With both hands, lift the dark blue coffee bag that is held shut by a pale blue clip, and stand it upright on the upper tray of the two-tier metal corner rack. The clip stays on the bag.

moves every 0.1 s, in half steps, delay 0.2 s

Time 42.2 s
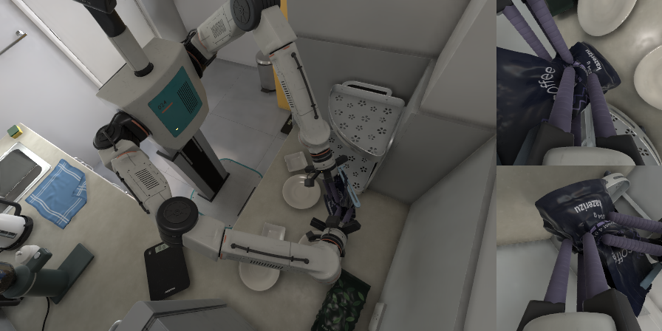C559 R540706312544556570416500554022e420641293 L535705322527577442421552532026e484585420

hold
hold
hold
hold
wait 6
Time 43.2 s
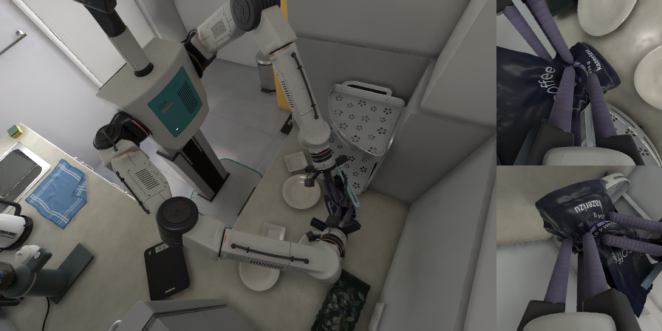C559 R540706312544556570416500553022e420641293 L535705322527577442421552532026e484585420

hold
hold
hold
hold
hold
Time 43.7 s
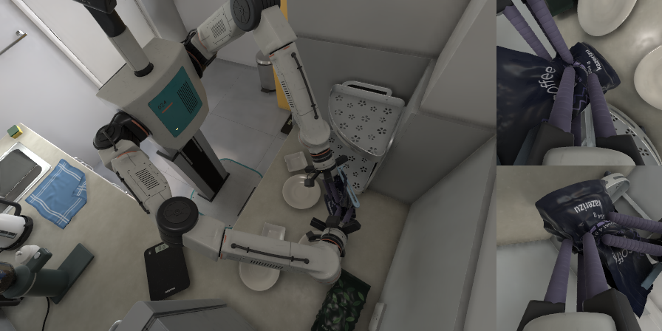C559 R540706312544556570415500553022e420641293 L535705322527577442421552533026e484585420

hold
hold
hold
hold
